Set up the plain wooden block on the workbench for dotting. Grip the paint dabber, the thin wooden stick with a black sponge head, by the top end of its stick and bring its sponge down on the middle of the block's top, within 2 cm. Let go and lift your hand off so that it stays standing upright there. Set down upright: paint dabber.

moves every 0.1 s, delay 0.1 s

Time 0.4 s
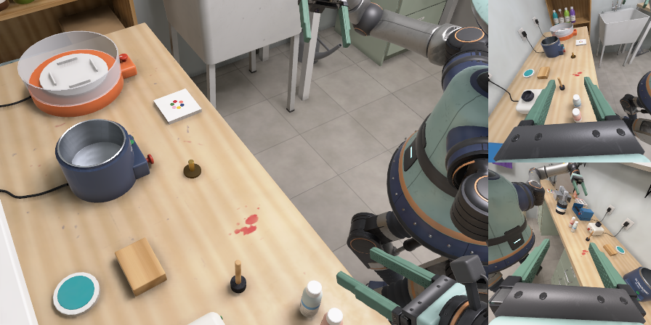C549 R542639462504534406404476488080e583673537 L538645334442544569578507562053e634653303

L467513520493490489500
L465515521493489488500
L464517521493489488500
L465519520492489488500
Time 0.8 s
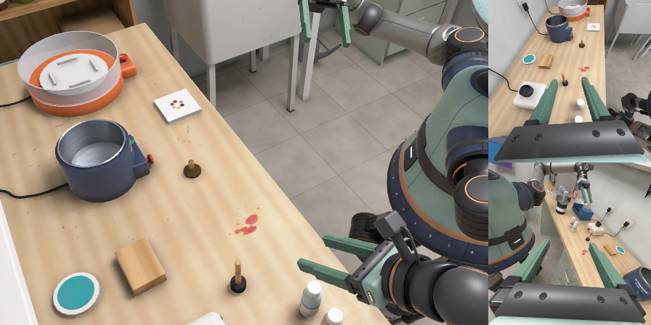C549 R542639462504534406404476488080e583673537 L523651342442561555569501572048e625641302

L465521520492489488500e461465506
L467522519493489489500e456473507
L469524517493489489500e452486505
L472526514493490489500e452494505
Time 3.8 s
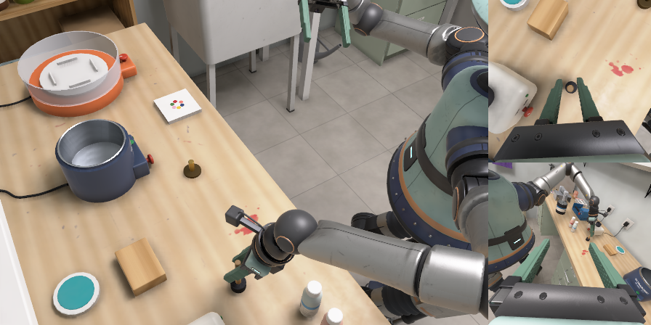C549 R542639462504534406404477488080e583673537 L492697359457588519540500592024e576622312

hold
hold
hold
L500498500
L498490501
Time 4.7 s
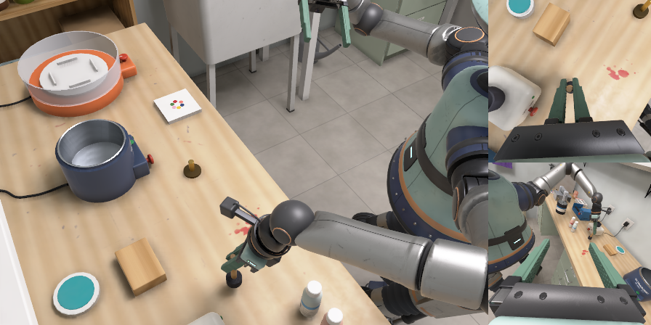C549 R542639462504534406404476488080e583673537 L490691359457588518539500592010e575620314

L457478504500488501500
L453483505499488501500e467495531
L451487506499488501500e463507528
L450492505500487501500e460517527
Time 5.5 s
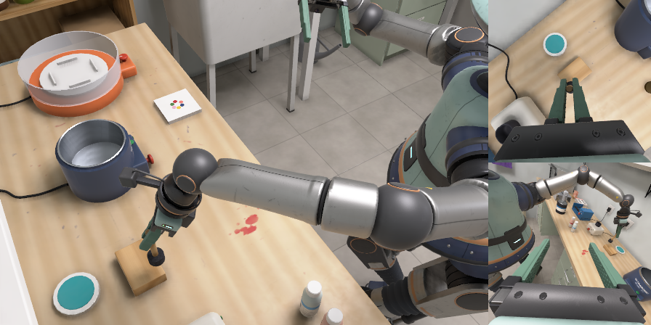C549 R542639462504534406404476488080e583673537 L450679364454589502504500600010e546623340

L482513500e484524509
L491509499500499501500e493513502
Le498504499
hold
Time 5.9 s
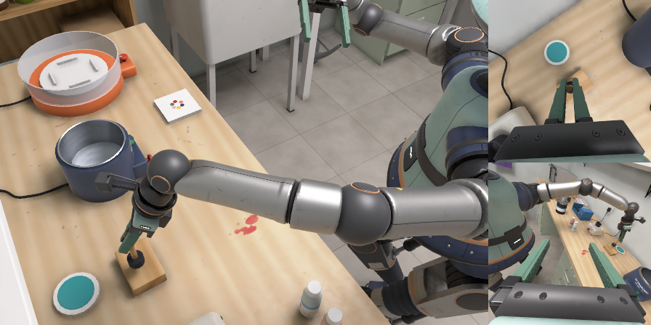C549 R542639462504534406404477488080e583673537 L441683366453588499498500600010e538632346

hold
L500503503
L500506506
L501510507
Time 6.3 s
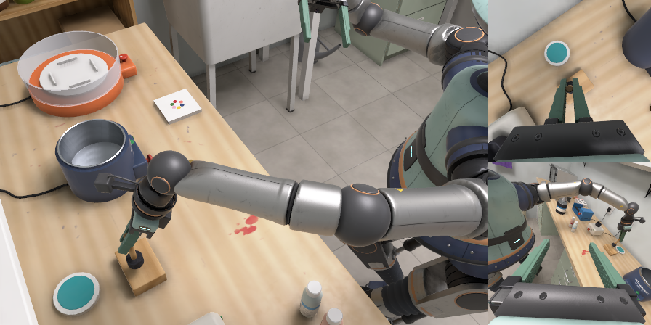C549 R542639462504534406404477488080e583673537 L441684366453588499498500600010e538632346

L501512506
L500511503
L500509501
L500506501
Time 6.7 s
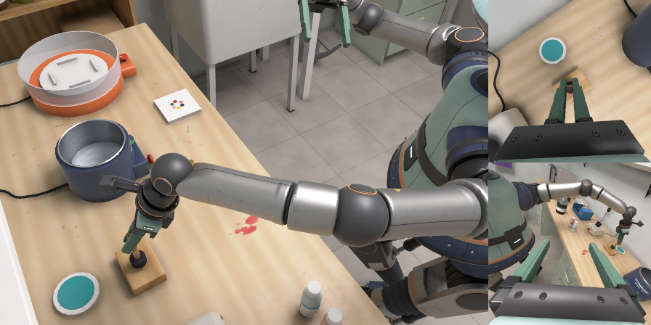C549 R542639462504534406404477488080e583673537 L442688368453588499498500600010e538633346

L500504500
hold
hold
L500502500500500499537
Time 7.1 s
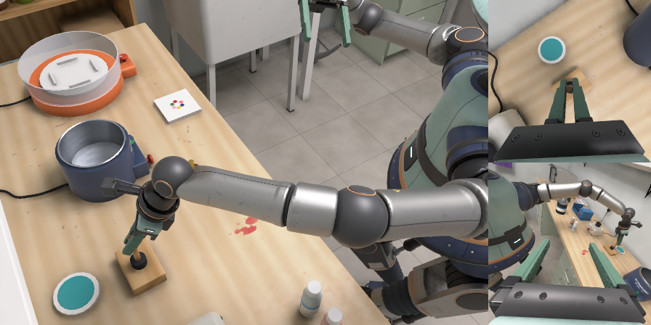C549 R542639462504534406404476488080e583673537 L442690368453588499498500600010e538634346

hold
hold
hold
hold
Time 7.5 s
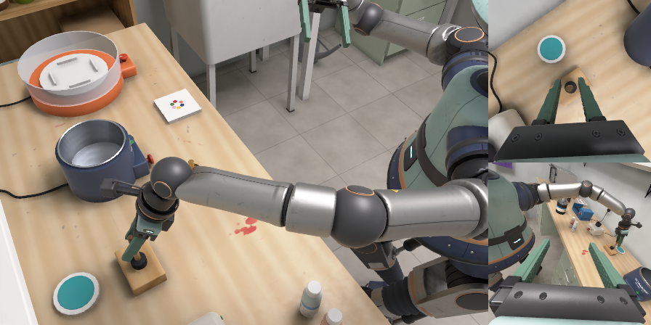C549 R542639462504534406404477488080e583673537 L442690368454589499498500600038e538634346

hold
L500498500
L502490500
L504478500e504494497
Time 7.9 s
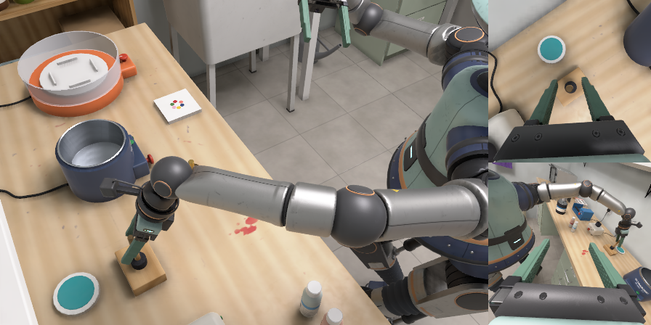C549 R542639462504534406404477488080e583673537 L442690368454589499498500600047e538634346

L509465500
L513457500
L518455501
L520458501
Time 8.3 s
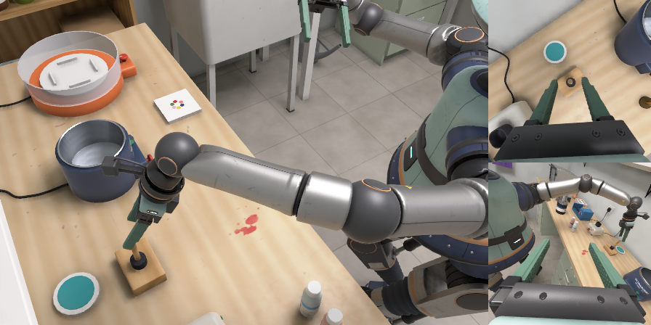C549 R542639462504534406404477488080e583673537 L446674368453588499498500600047e541628345

L519466500
L516476500
L509487500
L503496500
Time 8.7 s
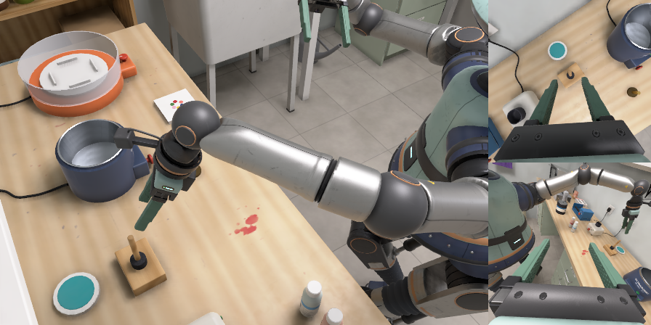C549 R542639462504534406404476488080e583673537 L454661368453588499498500600047e547620342

hold
hold
hold
hold
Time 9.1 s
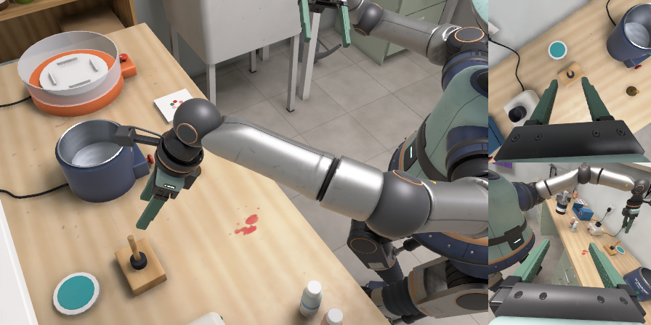C549 R542639462504534406404476488080e583673537 L454660368454589499498500600047e547620342

hold
hold
hold
hold
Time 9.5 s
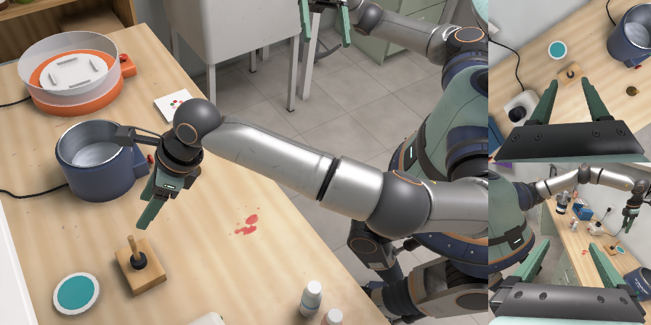C549 R542639462504534406404476488080e583673537 L454660368454589499498500600047e547620342

hold
hold
hold
hold
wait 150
done
